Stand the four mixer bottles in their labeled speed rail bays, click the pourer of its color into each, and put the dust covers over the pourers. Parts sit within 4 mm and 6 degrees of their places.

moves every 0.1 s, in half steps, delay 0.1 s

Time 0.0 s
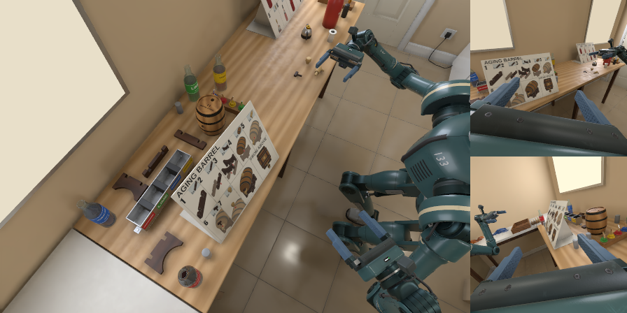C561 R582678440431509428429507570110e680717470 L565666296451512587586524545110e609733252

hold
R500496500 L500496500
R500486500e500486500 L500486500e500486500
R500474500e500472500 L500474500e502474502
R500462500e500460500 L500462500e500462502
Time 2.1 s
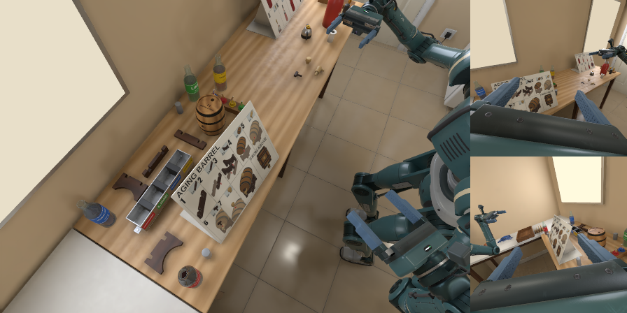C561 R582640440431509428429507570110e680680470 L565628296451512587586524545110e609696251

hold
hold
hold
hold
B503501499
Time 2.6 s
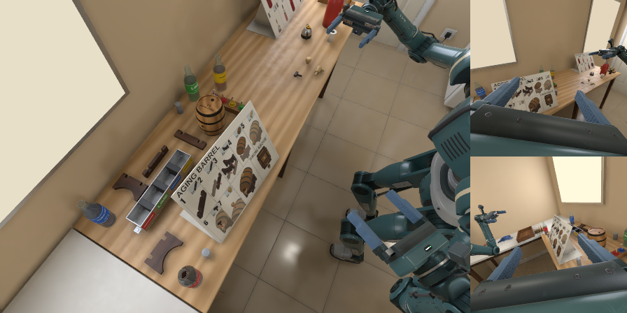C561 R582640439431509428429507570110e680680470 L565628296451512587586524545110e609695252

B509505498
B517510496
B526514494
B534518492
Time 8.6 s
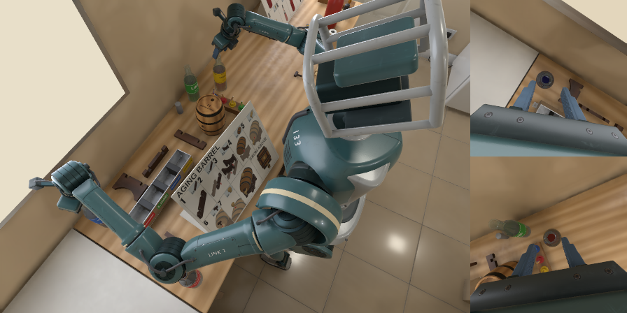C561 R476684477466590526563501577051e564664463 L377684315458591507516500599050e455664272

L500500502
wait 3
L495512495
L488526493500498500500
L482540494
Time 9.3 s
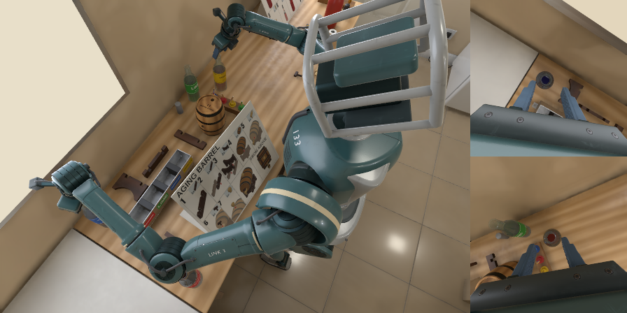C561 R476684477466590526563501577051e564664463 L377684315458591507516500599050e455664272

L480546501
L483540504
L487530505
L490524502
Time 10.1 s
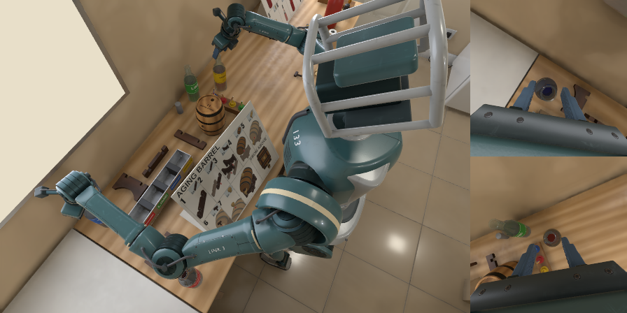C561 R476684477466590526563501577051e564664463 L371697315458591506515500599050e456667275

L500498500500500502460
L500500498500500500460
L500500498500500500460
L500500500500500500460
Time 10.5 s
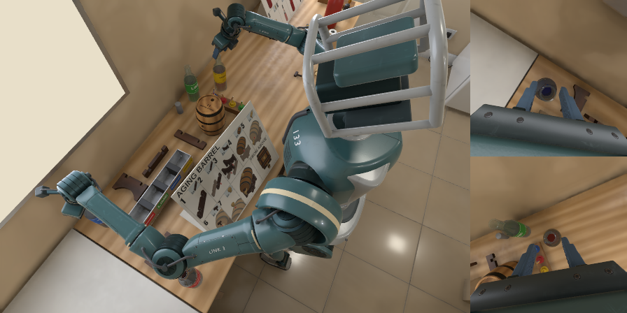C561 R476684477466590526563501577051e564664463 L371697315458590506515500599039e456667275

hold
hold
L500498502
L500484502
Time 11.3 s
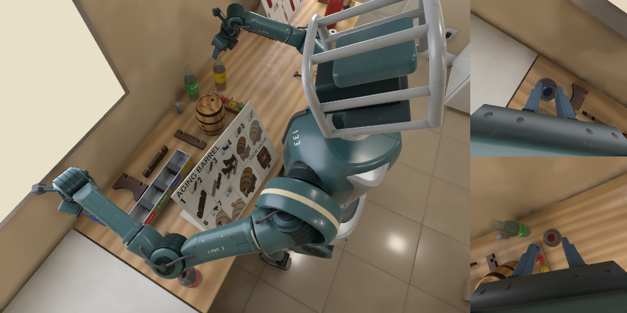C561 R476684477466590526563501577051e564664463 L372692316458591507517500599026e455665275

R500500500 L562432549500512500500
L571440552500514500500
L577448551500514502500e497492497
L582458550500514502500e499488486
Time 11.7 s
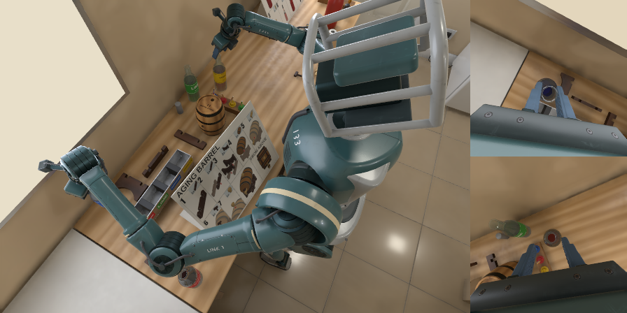C561 R476684477466590526563501577051e564664463 L384678326459591511526501597026e455664276

L590468546500514502500e499482480
L595480542500516500500e500480475
L596490540500516500500e501474471
L596496540500516500500e500474475
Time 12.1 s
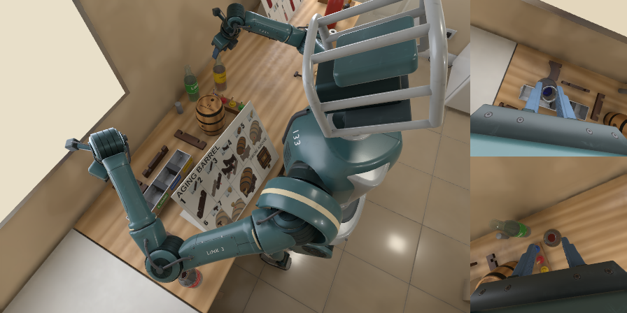C561 R476684477466590526563501577051e564664463 L403672336460590515536500593026e454661272

L596498540500514500500e498472484
L593500541500512500500e496480499
L582502539500510500500e494478508
L566502533500508500500e493482514
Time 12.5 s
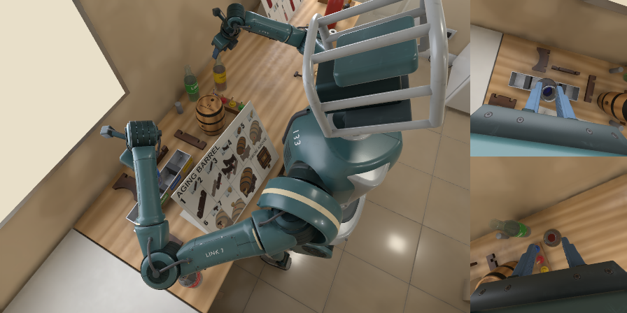C561 R476684477466590526563501577051e564664463 L422672345462591519545500589026e454655269

L543502522
L521502511
L507504504
L502504500
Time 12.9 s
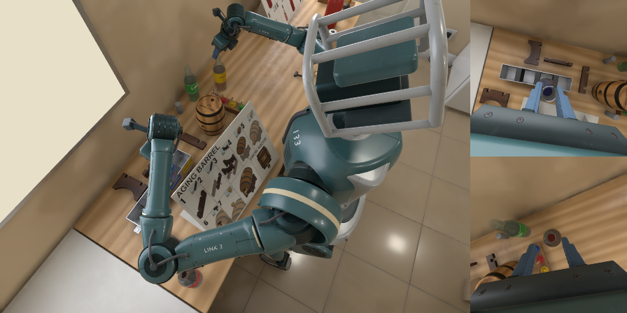C561 R476684477466590526563501577051e564664463 L432673350463591520549500587026e453654271

L502504500
hold
hold
L500496500
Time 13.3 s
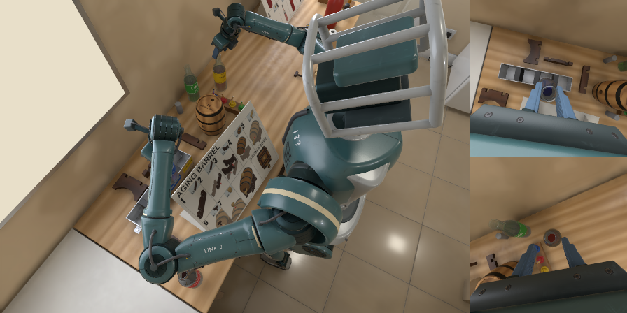C561 R476684477466590526563501577051e564664463 L433674350463591520549500587026e453654271

hold
L498496500
L487502507
L477506514
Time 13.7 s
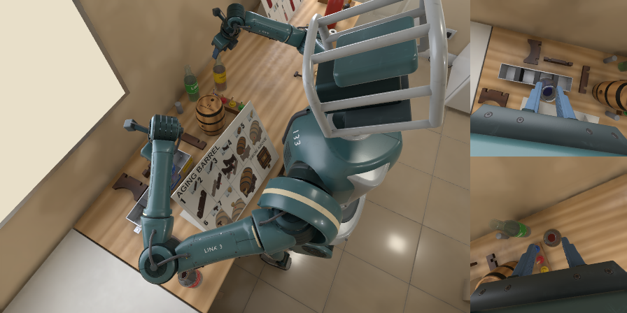C561 R476684477466590526563501577051e564664463 L432674350463591520549500587026e453654271

L471512517
L473514515502500500500
L484520510
L493522504
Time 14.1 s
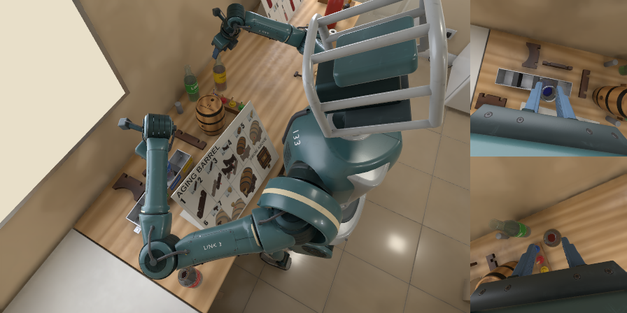C561 R476684477466590526563501577051e564664463 L427677353463591521549500587026e453655274

L500524500
L502522500
L502512500
hold
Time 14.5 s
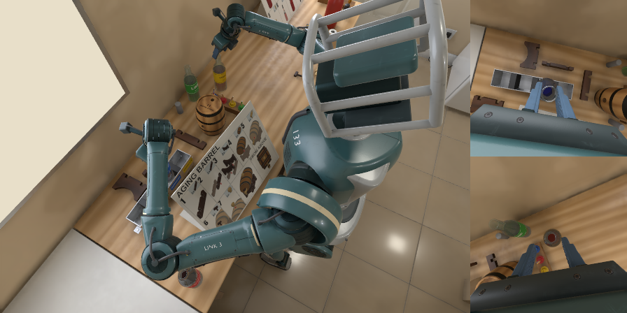C561 R476684477466590526563501577051e564664463 L426683354463591521549499587026e453658273

hold
hold
hold
L500510500
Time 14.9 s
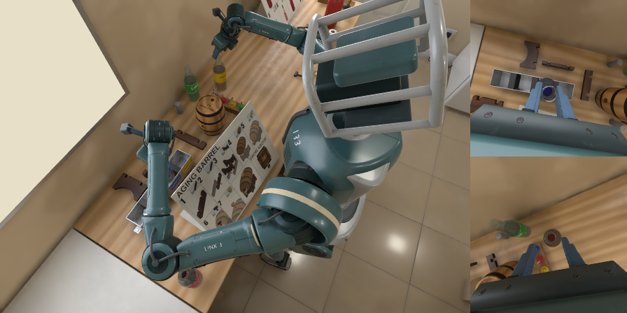C561 R476684477466590526563501577051e564664463 L426683354463591521549499587026e454658273

R500502500 L500526500
R497512505 L500542500
R492526508500502500500 L502546500
R489538513 L500540500
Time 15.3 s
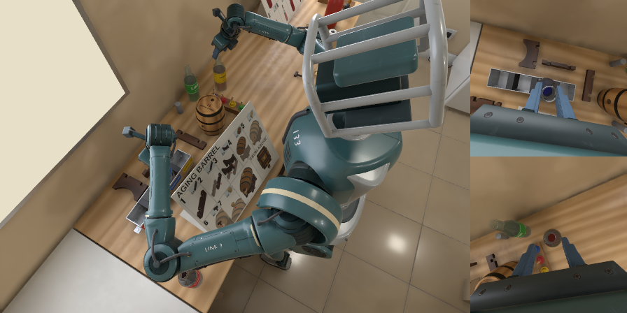C561 R476685477466590526563501577051e564664463 L426689354463591521549499587026e454660272

R489542513500502500500 L500528500
R491536513 L500518500
R492528508 L502512500
R493520506 L502506500500500500500
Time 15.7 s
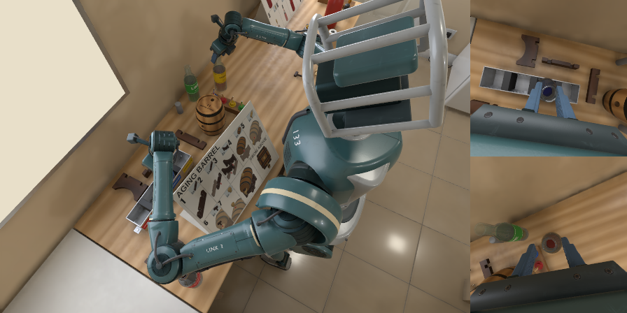C561 R474693480467591527564501577051e564667462 L426696354464591521549499587026e455663271

R493516504500500500500
R497510503
R499504502
hold
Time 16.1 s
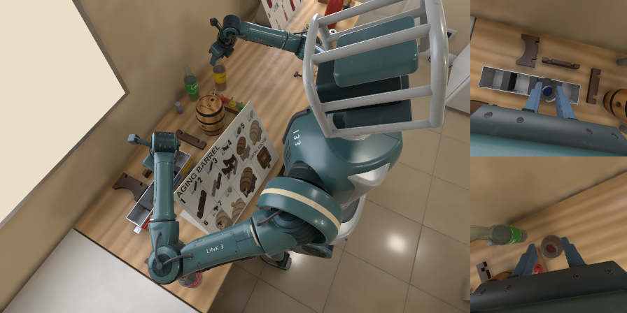C561 R472696481467591527564501577051e563668461 L426697354463591521549499587026e456664271

R500500500500500500460 L500504500500500498517
R500500500500500500460
R500500500500500500460
R500500500500500500460
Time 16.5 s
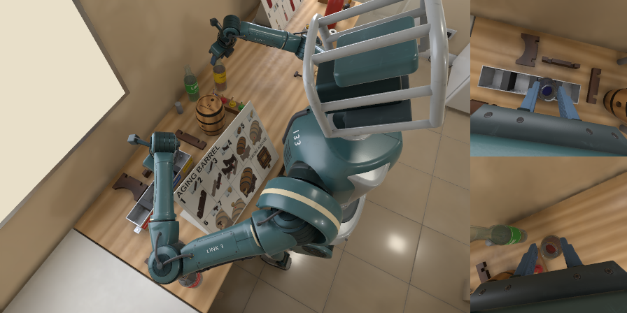C561 R472696481467591527564501577041e563668461 L426697354464591521549499587040e456664271

hold
hold
R500496498 L500496500
R500482498 L507480496
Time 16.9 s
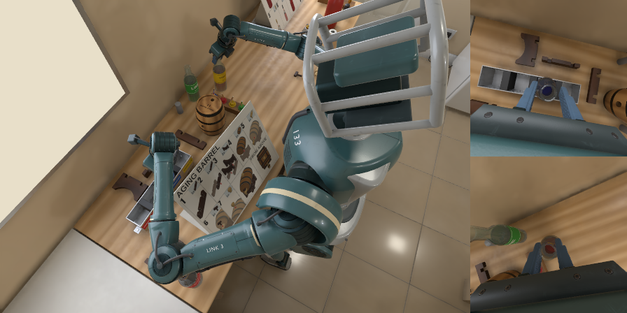C561 R472696481467591527564500577027e563668461 L426697354464591521549499587043e456664271

R500460498 L516460490500500500507
R496430493500492502500 L524438482500498500500
R492412483500484502500 L524424471500496502500
R486400468500478502500 L507432445500490502500
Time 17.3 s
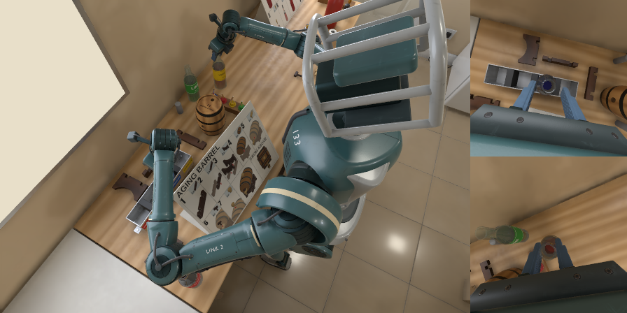C561 R472690480467591526563501578027e561665462 L429690352464591521548499588050e455661270

R483398455500476502500 L485450415498484500500
R479404439502474501500 L463482402500480498500
R477412432502474501500 L453504409500480500500
R473420424500474500500 L455514429500484500500
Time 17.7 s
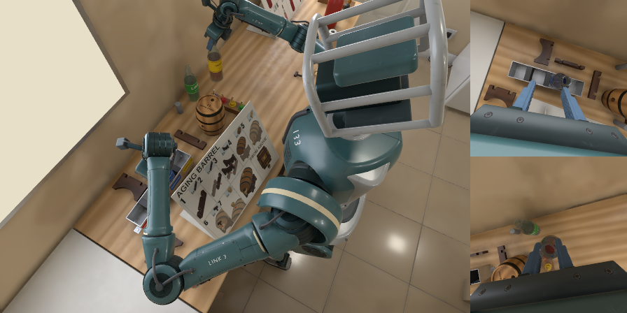C561 R469670472463591520549501587027e555657462 L427679337461591517539500592050e458656259

R472428418500474500500e458456488 L468512452498490500500
R470436413500474502500e462448489 L484506475
R471444406500476502500e464446486
R470454402500476500500e463450482
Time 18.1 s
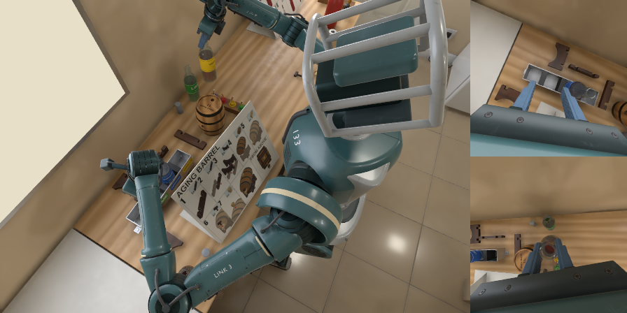C561 R463655455460591513531500595027e546648459 L420681326460591513532500595050e461655251

R467460399500474500500e457458478
R464472398500474500500e453470470 Le500498500
R464482396500476502500
R466496395500478500500
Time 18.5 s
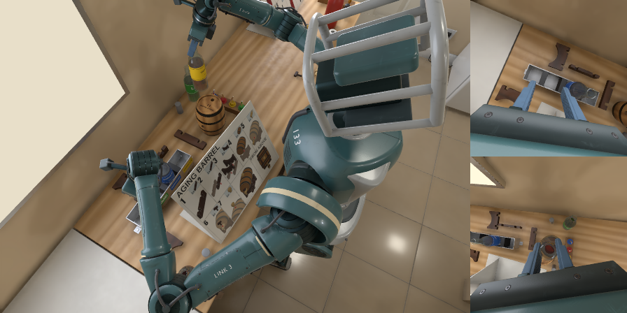C561 R456647434458591505513500599027e537639454 L420681326460591513532501595050e461654251

R466504395500476500500
R468514395498476500500
R471524398499478502500
R475536399500480500500
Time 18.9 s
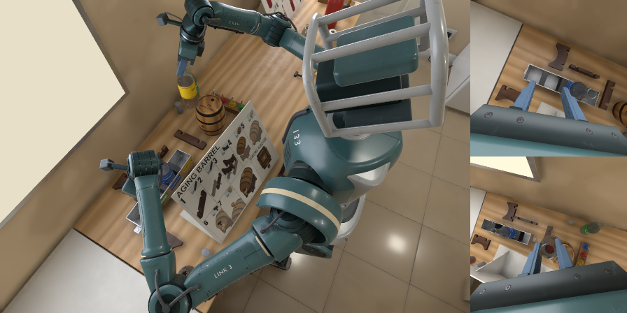C561 R448648412458591498497501600027e527638446 L420681326460591513532501595050e461655251

R477544401500480500500
R483550405500480500500
R488554410500480500500
R496556419500486500500
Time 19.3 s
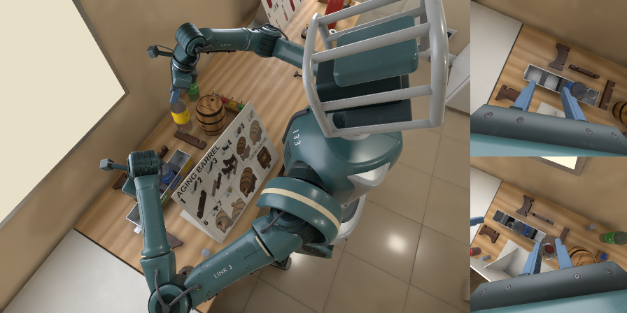C561 R443658391458591492482500598027e519642437 L420681326460591513532501595050e461655251

R503556427498490500500
R507546445
R508530465
R504516483
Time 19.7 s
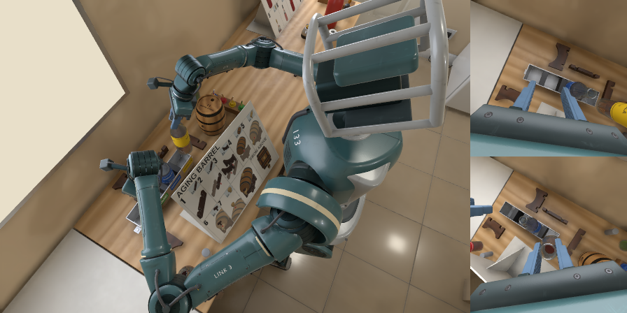C561 R442670376459590488474501597027e516649431 L420681326460591513532501595050e461655251

R503508495
R502504500
R502502501
hold
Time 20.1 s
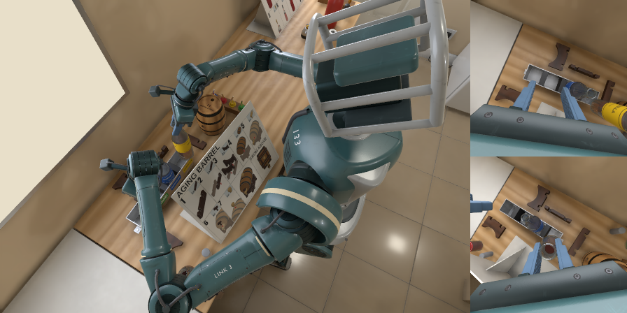C561 R443673374459590488474501597027e515650430 L420681326460591513532501595050e461655251

R500498500
hold
hold
hold
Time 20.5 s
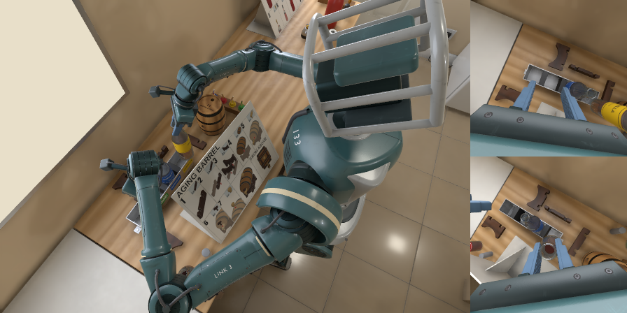C561 R443673374459590488474501597027e515650430 L420681326460591513532501595050e461655251

hold
R502496500
hold
hold
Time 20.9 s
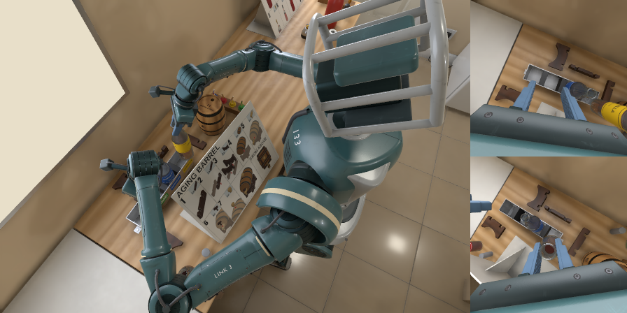C561 R443673374459590488474501597027e515650430 L420681326460591513532501595050e461655251

R502496501
hold
hold
R485502498
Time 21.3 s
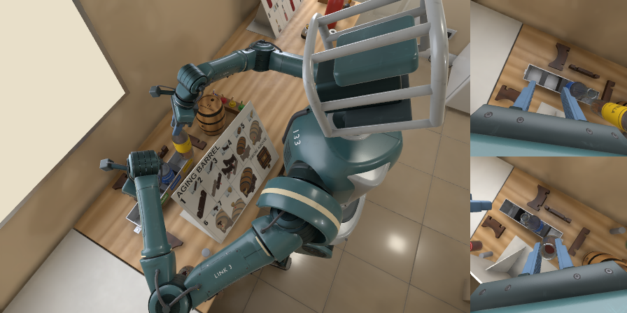C561 R443673374459590488474501597027e516650430 L420681326460591513532501595050e461655251

R470506495
R463510493
R466512494
R478518495
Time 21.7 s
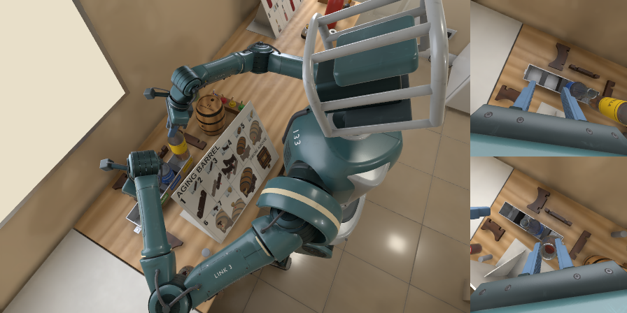C561 R438675373459591488474501597027e514650427 L420681326460591513532501595050e461655251

R491524498
R500526500
R502522500
R502512500
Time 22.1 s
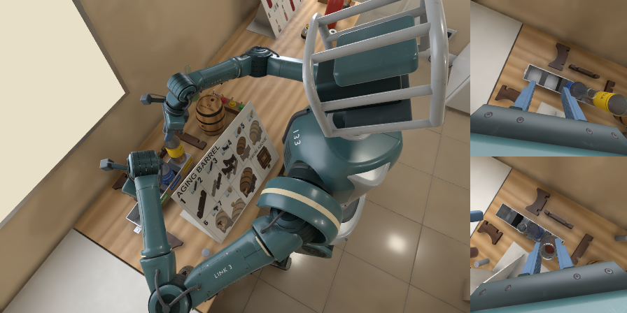C561 R435680373459590489474501597027e513652425 L420681326460591513532501595050e461655251

hold
hold
hold
R500510500
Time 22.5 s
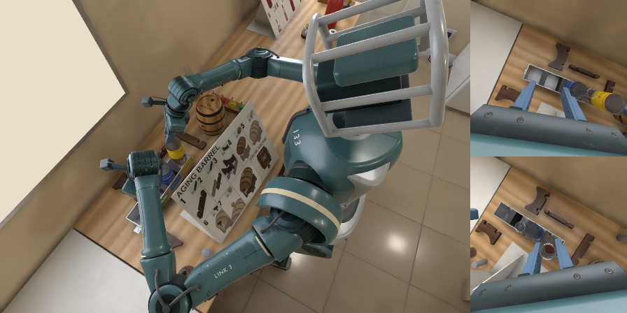C561 R435682373459590489474501597027e513653426 L420681326460591513532501595050e461655251

R500526500
R502542500
R502544500e506532499
R502538500e505530497
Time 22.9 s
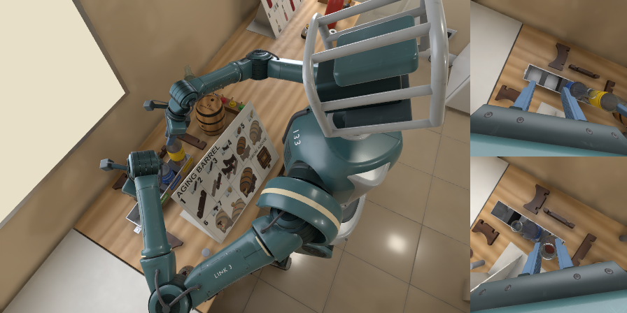C561 R435688373459590489474501597027e514656426 L420681326460591513532501595050e461655251

R502526500e504518499
R502518500e502508500
R502514500e502506500
Re500502500
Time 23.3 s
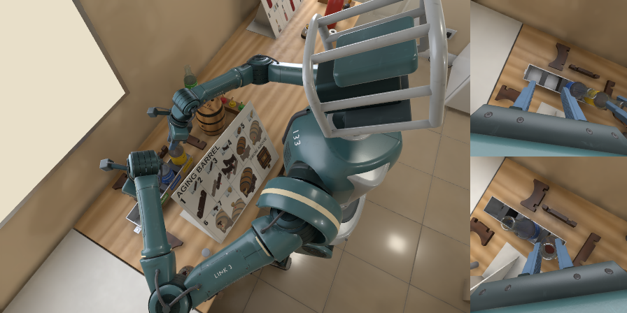C561 R435695373459590489474500597027e515661425 L420681326460591513532501595050e461655251

R500502500500500500516
hold
hold
hold
